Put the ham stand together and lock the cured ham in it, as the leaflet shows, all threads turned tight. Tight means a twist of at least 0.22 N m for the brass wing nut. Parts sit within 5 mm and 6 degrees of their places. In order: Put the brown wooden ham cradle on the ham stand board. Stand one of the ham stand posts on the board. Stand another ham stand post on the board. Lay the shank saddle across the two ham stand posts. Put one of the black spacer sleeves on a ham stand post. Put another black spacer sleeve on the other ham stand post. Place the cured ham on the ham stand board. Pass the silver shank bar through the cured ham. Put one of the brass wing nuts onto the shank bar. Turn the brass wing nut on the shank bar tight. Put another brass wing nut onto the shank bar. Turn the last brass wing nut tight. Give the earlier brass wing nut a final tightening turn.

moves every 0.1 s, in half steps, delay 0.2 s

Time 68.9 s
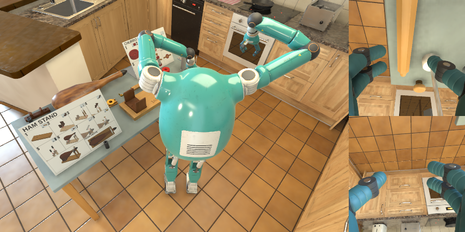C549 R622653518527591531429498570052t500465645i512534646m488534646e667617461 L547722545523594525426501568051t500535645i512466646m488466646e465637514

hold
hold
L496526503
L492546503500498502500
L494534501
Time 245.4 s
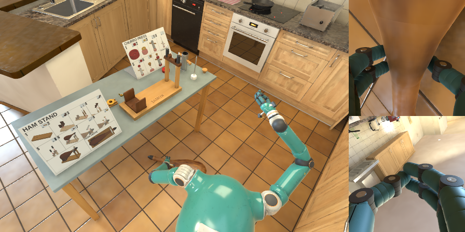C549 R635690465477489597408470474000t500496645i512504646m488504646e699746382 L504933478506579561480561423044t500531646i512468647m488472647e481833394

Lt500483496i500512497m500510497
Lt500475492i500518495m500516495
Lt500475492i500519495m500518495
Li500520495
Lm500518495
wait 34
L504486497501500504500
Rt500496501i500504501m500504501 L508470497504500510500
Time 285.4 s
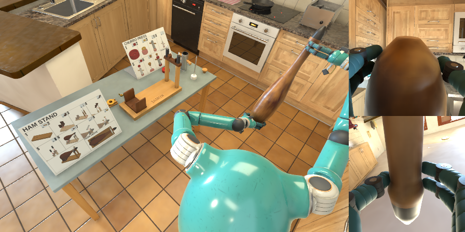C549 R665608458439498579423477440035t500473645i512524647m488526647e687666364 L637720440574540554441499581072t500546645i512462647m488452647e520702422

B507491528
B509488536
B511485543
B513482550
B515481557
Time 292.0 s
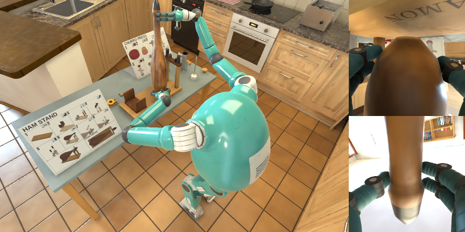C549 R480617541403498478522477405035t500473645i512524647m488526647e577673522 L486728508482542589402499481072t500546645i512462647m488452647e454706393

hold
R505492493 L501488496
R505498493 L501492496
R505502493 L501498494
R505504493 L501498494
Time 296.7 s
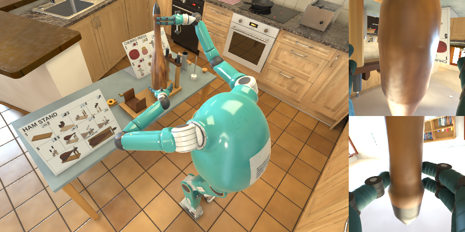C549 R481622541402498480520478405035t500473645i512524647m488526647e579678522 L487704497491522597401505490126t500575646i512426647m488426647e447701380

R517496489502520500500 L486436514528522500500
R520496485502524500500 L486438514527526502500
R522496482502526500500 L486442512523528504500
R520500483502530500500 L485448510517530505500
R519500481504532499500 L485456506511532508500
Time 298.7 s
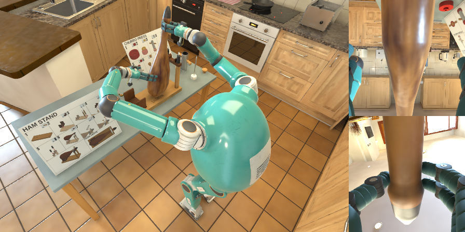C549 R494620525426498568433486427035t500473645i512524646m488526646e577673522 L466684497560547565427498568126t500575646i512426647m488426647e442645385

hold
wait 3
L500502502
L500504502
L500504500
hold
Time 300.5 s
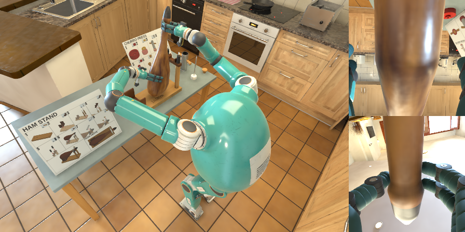C549 R494620525427499568432486428035t500473645i512524646m488526646e576673522 L475692507558550565426498568126t500575646i512426647m488426647e445647394

hold
L500500500
hold
L503502504
L507506509
L515512516
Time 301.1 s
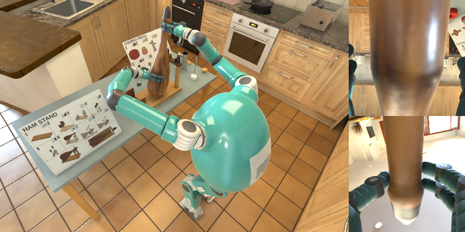C549 R494620525427499568432486428035t500473645i512524646m488526646e576673522 L477694509558550565426498567126t500575646i512426647m488426647e446649398

L517516520
L517516520
L515514518
L510508513
L505504505
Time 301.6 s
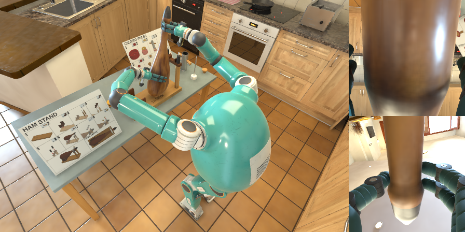C549 R494620525427499568432486428035t500473645i512524646m488526646e576673522 L481697513558550565426498567126t500575646i512426647m488426647e447651402

hold
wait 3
L498500498
hold
hold
hold
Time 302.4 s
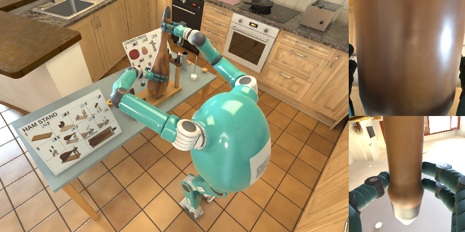C549 R494620525427499568432486428035t500473645i512524646m488526646e576673522 L482698514558549565426498567126t500575646i512426647m488426647e448651403

Lt500495500i500505500m500505500
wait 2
Lt500497499i500504499m500503499
Lt500497500i500504500m500503500
Lt500497500i500504500m500504500
Lt500497500i500505500m500504500
Lt500497500m500504500
Lt500497500i500504500m500504500
Lt500497500i500505500m500504500
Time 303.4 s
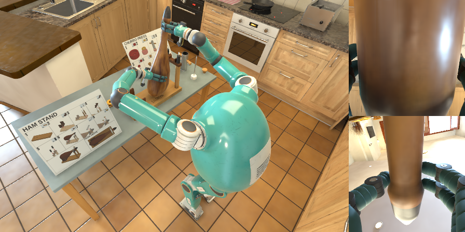C549 R494620525427499568432486428035t500473645i512524646m488526646e576673522 L482698514558549565426498567110t500565646i512438647m488437647e448651403

Lt500497500i500499500m500504500
Lt500500499i500499500m500499500
Lt500492502i500508501m500505501
Lt500482503i500516502m500514502
Lt500473502i500522502m500522502
hold
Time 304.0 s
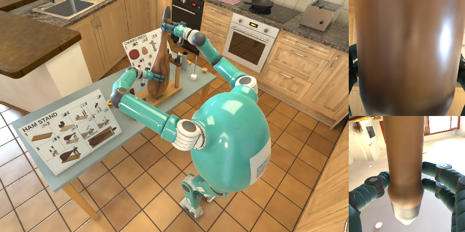C549 R494620525427499568432486428035t500473645i512524646m488526646e576673522 L482698514558549565426498567105t500562646i512440647m488439647e448651403

Lt500474500i500522501m500521501
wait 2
Lm500521501
hold
R500502502
R500498502
R500494502 L498498500
R500492500 L498494500
R500488500 L500492500
R502486500 L500488500502498500500
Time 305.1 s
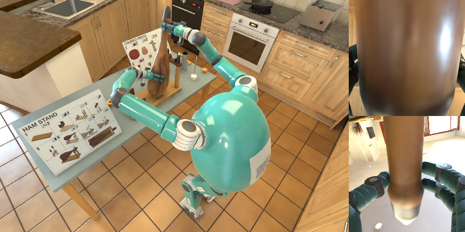C549 R494620525427500568432486427035t500473645i512524646m488526646e576672522 L482698514558550565426498567103t500561646i512441647m488441647e448651403

R504484499 L500486500
R506482497
L502484498
R505482495 L502482498
R507480495
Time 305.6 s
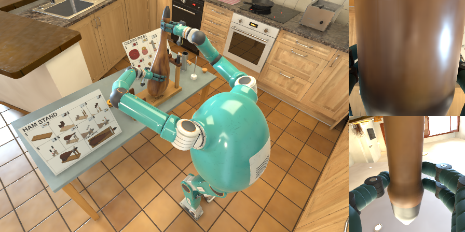C549 R493619526427501568432487428035t500473645i512524646m488526646e575671522 L482698515558550565426499567103t500561646i512441647m488441647e448651403

R507482495
hold
hold
R506482497 L499484494
R508478497 L499482494
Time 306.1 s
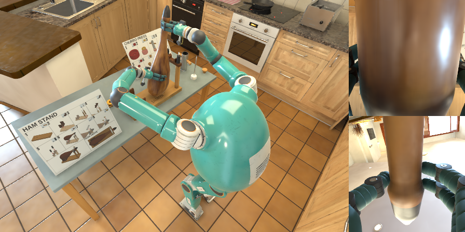C549 R493619526427501568432487428035t500473645i512524646m488526646e575671522 L482698515558550565426499567103t500561646i512441647m488441647e448651403

R507474495 L499478494
R507474495 L499476496
R507474495 L499476496
R507474495 L497470492
R505474495 L497472492e499484496
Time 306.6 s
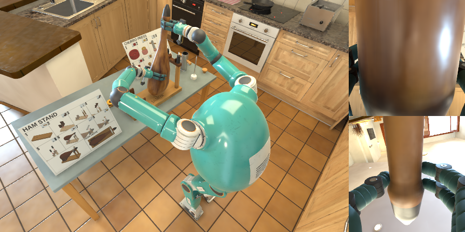C549 R493617526427501568432487428035t500473645i512524646m488526646e575670522 L482696515558550565426499567103t500561646i512441647m488441647e448650403

L497476494e502484498
hold
R508484497 L501482496
hold
hold
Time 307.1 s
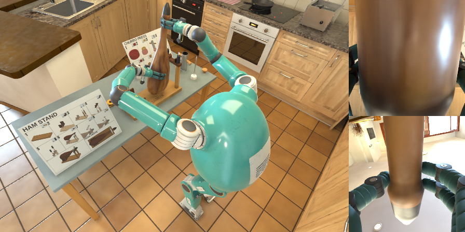C549 R493616526427501568432487428035t500473645i512524646m488526646e574669522 L482694515558550565426499567103t500561646i512441647m488441647e449648403

R507482495
R507478495 L499482494
R501478492 L494480491
R494478489 L488480488
R490478485504504501500 L480480487502500500500
R485476482 L477480485
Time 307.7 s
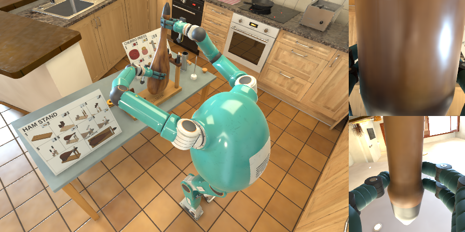C549 R493615526427501568432487428035t500473645i512524646m488526646e574668521 L481694515558550565426499567103t500561646i512441647m488441647e448647403

R483476482 L475480484504500501500
R485478482503502504500 L477480483504502499500
R485476482 L477480483
R483476482502502502500 L477480483
R483476482504504501500 L477478483502500502500
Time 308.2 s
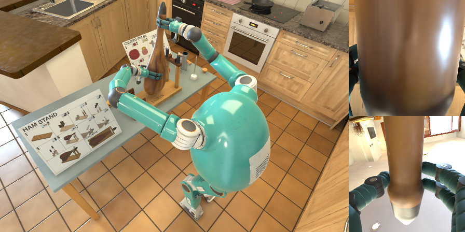C549 R487614522428500569431487428035t500473645i512524646m488526646e568666519 L476692512559549564427499568103t500561646i512441647m488441647e447648400

R485478482 L477480483
R489478483 L481480485
R492478487 L486482488504500499500
L494484491
hold
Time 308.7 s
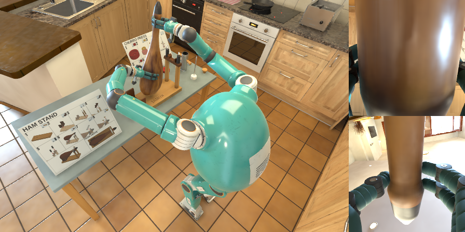C549 R481612519429500570430488429035t500473645i512524646m488526646e563663516 L470691509559549564428498569103t500561646i512441647m488441647e446649398

hold
R502480490 L496486490
R495478483 L487486484
R488480476 L480488477
R485482472 L476490473
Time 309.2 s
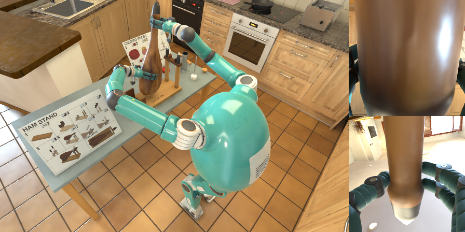C549 R480612518429500570430488429035t500473645i512524646m488526646e561662515 L468691508560548564428499569103t500561646i512441647m488441647e446649397

R485484472 L477490471
R485482472 L477490471
R487480472 L479488471
R487482472 L479488471
R485482472 L479488471502500502500
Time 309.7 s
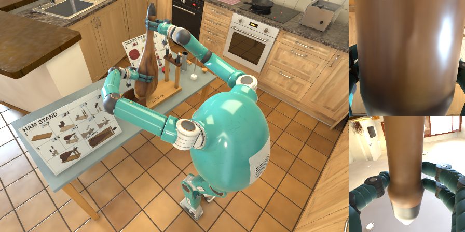C549 R474612512429500570430488429035t500473645i512524646m488526646e556661512 L462691503560548564428498569103t500561646i512441647m488441647e444650393

R485482472 L479490471
R486482474 L479488471
R486482474 L481488471
R485480472 L481488471
R487480472 L482488473
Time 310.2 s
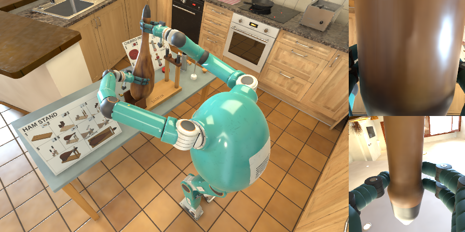C549 R468613506429500570430488429035t500473645i512524646m488526646e551659507 L456691496560548564428498569103t500561646i512441647m488441647e442650388

R490482477 L484488474
R495482483 L487488480
R502482488 L494488487
hold
hold
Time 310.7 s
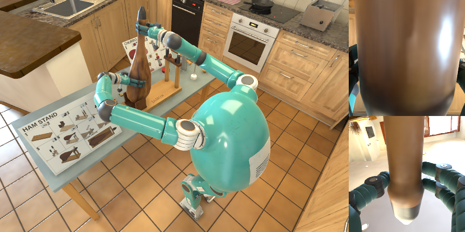C549 R463613501429500570430488429035t500473645i512524646m488526646e546658503 L451692491560548564428498569103t500561646i512441647m488441647e441651383

R508480497
hold
R507480495 L501488492
R505478491503502504500 L496488488
R500476488 L491488481e497492492
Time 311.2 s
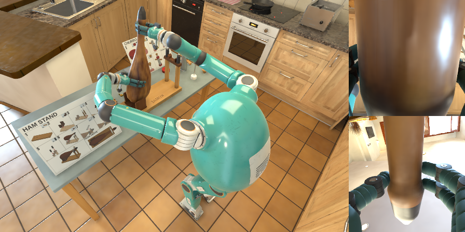C549 R463613501429500570430488429035t500473645i512524646m488526646e546658503 L451692491560548564428498569103t500561646i512441647m488441647e441651383

R495478481 L484490476e498492484
R490480477 L479492471501498504500e495494483
R488482478501502506500 L477492471e495496483
R491482479 L477492471501500504500e496498485
R491482479 L477492471e496500485
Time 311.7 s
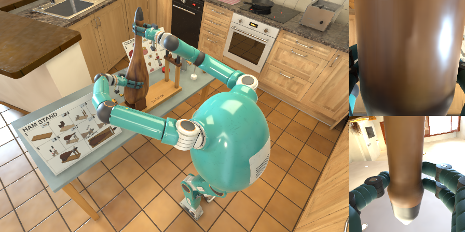C549 R459613497429500570430488429035t500473645i512524646m488526646e543657500 L447692487560549564428498569103t500561646i512441647m488441647e440650381

R491480479501500504500 L477490471501500504500e498496484
R490480477 L477490471501498504500e497496482
R490482477 L479492469e495496483
R488482478501502506500 L479492469501500504500e497496482
R491482479 L477492471e498498486
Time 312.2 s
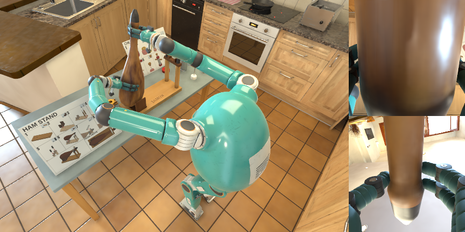C549 R454614492429500570431486429035t500473645i512524646m488526646e539656495 L440692481559550563428498569103t500561646i512441647m488441647e439650377

R495478483 L480488475e498496488
R498482486 L486492478
R503480491 L496490485500498502500
L499488492
L501488496
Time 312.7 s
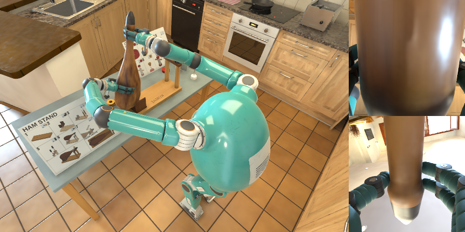C549 R450615488429500570431484430035t500473645i512524646m488526646e536656491 L436693476559551562428499569103t500561646i512441647m488441647e439650375

hold
hold
R512482500501502504500 L499490492501500504500
R515484504499502506500 L496492490499500506500
R517488507499502508500 L496494490499500506500
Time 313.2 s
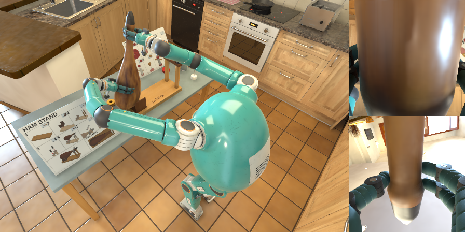C549 R450614488429500570431484430035t500473645i512524646m488526646e536656491 L436693476559552562428499569103t500561646i512441647m488441647e439650375

R520490509497502509500 L494494491497498507500
R520490509497502509500 L494494491497498507500
R520488509497502509500 L494492489497500509500
R522490511497502509500 L496494488495500509500
R525492514498502510500 L496494490495500509500
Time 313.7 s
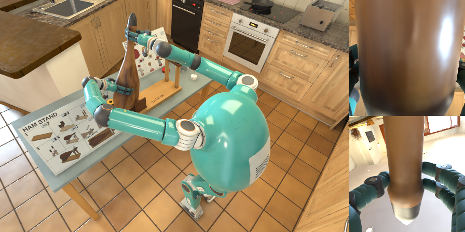C549 R452617490429500570432478430035t500473645i512524646m488526646e537659493 L434694475556557560428498569103t500561646i512441647m488441647e439649375

R527492518498502510500 L499494494497500507500
R529494520495502509500 L501496496497498507500
R529494520495502509500 L506496497495498509500
R529494520497504509500 L506496497495500509500
R529492516499504506500 L504496497
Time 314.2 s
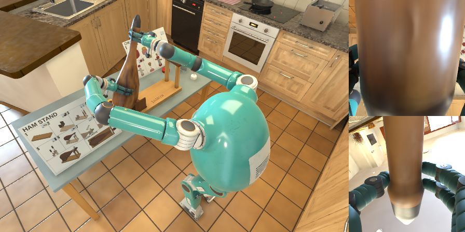C549 R456621494429500570433471432035t500473645i512524646m488526646e540664496 L434696476553562557428498569103t500561646i512441647m488441647e440647377

R524492512499502506500 L501496496499500504500
R520492509499502506500 L499498494
R516494510 L499500492499498504500
R511494506 L497502492
R509494505498502502500
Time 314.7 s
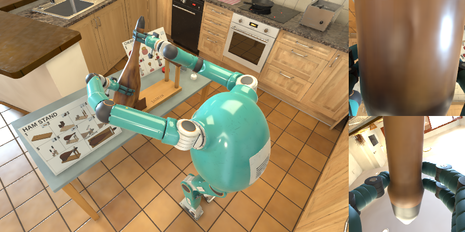C549 R460623498429499570434467433035t500473645i512524646m488526646e543668500 L436696477552566555428498570103t500561646i512441647m488441647e440646378

L494504491
hold
hold
R504498499t500513496i500491497m500490497
R504500499500500500500t500499500i500499500m500499500
R502502500500500498500t500498500i500501500m500501500
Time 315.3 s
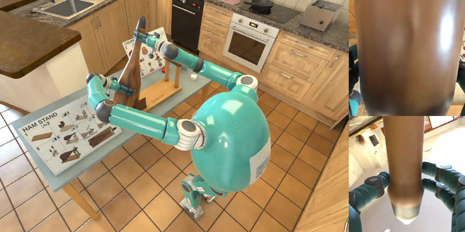C549 R460623498429499571434466433036t500473645i512524646m488526646e543669500 L436697477551566555428498570103t500561646i512441647m488441647e440646378

R500504500t500497500i500502500m500502500
Rt500497500i500504500m500504500
R498508498t500496500i500507500m500504500
R495518495498502498500t500498500i500507500m500504500
R493526491497504496500
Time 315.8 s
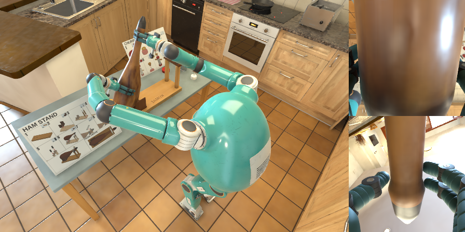C549 R461624499429499570434466433044t500468646i512528647m488530647e544669500 L436697477551566555428497569103t500561646i512441647m488441647e440646378

R490536487497506496500i500501500m500501500
R488542488496508499500m500499500
R486546486496508499500i500498500
R488544488496508499500i500498500
R488544486496508499500i500498500
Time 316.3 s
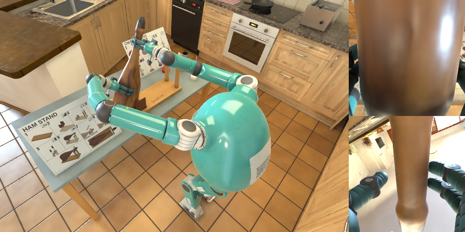C549 R458634496433503574430465438049t500467646i512533647m488533647e541674497 L436697477551566555428497569103t500561646i512441647m488441647e440646378

R488542488496508499500i500498500
R488538488498508498500i500498500e490508485
R491528491498506498500m500498500
R495514495i500497500m500499500
Ri500496499
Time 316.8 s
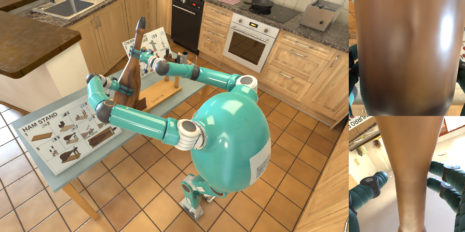C549 R455645493438506578425464444049t500467646i512533647m488533647e539678493 L436697477551566555428497569103t500561646i512441647m488441647e440646378

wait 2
Rt500505500i500499500m500495500
hold
Rt500505500m500495500
Rt500505500i500499500m500500499
Rt500505500m500501500
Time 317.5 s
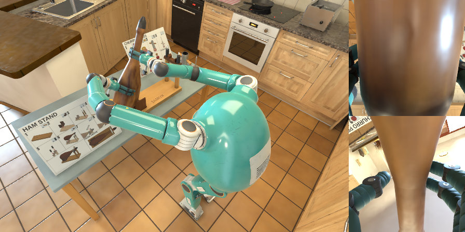C549 R454646493439507579425464445044t500471646i512534647m488530647e538678492 L436697477551566555428497570103t500561646i512441647m488441647e440646378

Rt500505500
Rt500505500
Rt500505500
Rt500504499i500495499m500495499
Rt500512495i500487497m500488497
Rt500520491i500480495m500481495
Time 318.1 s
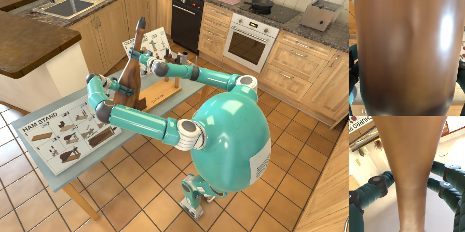C549 R454646493439507579425464445039t500478646i512535647m488532647e538678492 L436697477551566555428497569103t500561646i512441647m488441647e440646378

Rt500522490i500479495m500480494
Ri500479495m500480495
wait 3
R507502507496500503500 L498502498497500505500
R513504516494502503500 L500502502493500505500
R520508525493502505500 L503502508491500507500
R524510527491500507500 L505502507491500509500
R531512530489500510500 L510502511489498510500
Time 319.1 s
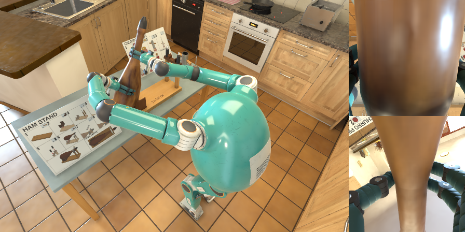C549 R456647496439508579425462446035t500479645i512533646m488529646e540680494 L437697478550569553429498570103t500561646i512441647m488441647e441645380

R536514535490500512500 L510502513488498512500
R536516537490500512500 L512502512488500512500
R536516535490500512500 L512502512488500512500
R536516533490500512500 L510502513488500512500
R536516533490502512500 L512502512486500512500
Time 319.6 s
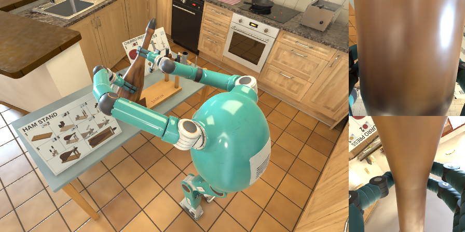C549 R465652505438511578429450451035t500479645i512532646m488529646e549689501 L441697482543578546429498570103t500561646i512441647m488441647e444640387

R536518533488502512500 L512502512486498512500e521474531
R536520533488500512500 L512504510488498514500
R535522531490500512500 L512504510488500514500
R535524531490500512500e543532516 L510506511486500512500
R533526531488500512500e543532514 L510506511486498512500
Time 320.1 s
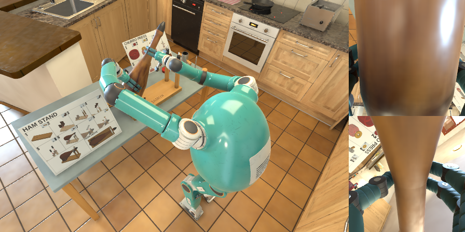C549 R473657514437513577434438457035t500478645i512532646m488528646e557696504 L445698486535586538429498570103t500561646i512441647m488441647e448636393

R533528531488500512500e544534509 L509506509486498514500
R531528528490500512500e543534505 L507508509486500514500
R530530526490500512500e543534501 L507508507486500512500
R528532526490500512500e544534499 L505510507486500512500
R528534526488500512500e546534497 L505510507486500512500
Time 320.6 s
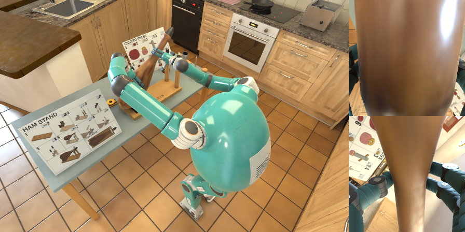C549 R481666523436515575441427464035t500478645i512531646m488528646e569705507 L449699491526593528429498571103t500561646i512441647m488441647e454633403

R528536524488500512500t500524490i500482495m500484495e546534495 L505512507486498514500
R528536522490500512500e545534493 L505512505486498514500
R523530519490500512500e540528494 L503508504488500512500
R521524517492500511500 L502506502487500510500
R517520516493500507500 L500506500489498510500
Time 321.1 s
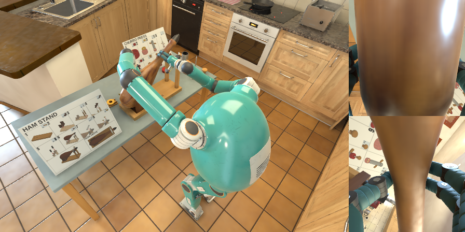C549 R489677531434516574450418473035t500478645i512531646m488527646e581715506 L453702495515597517429499571103t500561646i512441647m488441647e461632413

R514516512495502505500 L498504498491498507500
R509506505 L493502495
R504500499500500502500
hold
hold
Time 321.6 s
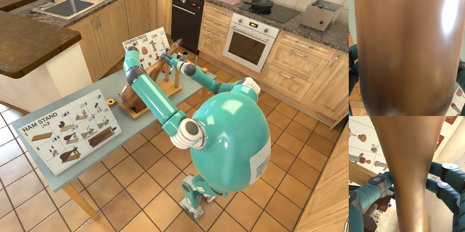C549 R492683535434517573455413479035t500478645i512531646m488527646e588720505 L455704498510599511429499571103t500561646i512441647m488441647e465633419

R502496498500500500500 L490500489496498503500
R501498496
R501498496498500502500 L490500489494500503500
R501500494 L493500491
R499502494498500502500 L493500491494498503500
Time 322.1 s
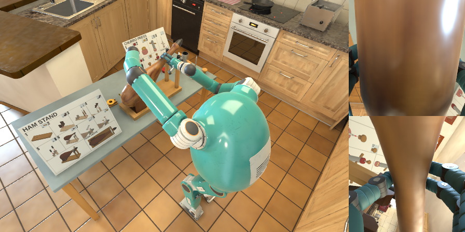C549 R493683534434517573455413479035t500478645i512531646m488528646e588720504 L456704498509599511429499571103t500561646i512441647m488441647e466633419

R499502492 L494500489
R499504492498500502500 L494500489494498503500
R496504490
hold
R494502491498498500500
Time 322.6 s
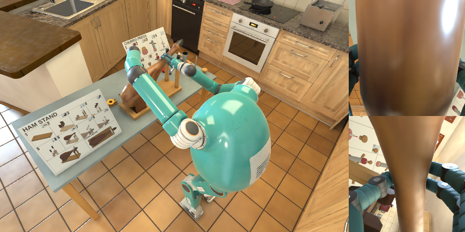C549 R493684534434517573457412481035t500478645i512531646m488528646e588721503 L456704498507599509429498571103t500561646i512441647m488441647e467633420

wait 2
L492498489
R492502489 L490496489
R492500487 L490496487
R492498487 L490494489
R492500487 L492492489
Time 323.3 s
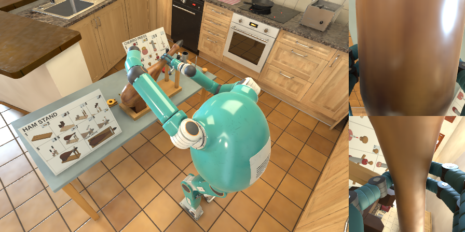C549 R493684534434517573457412481035t500478645i512531646m488528646e588721503 L455704497507599509429499571103t500561646i512441647m488441647e466633419

R492500487 L493492491
hold
L495492493
L497492494
hold
